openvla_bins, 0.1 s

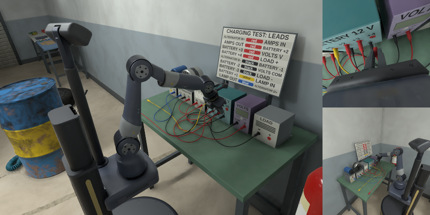R 323 19 1181, 50 59 64, 56 34 -75, 11. Base. Camera 723, -10 -87 -48

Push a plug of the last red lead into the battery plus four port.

129 128 128 128 128 128 0 128 128 128
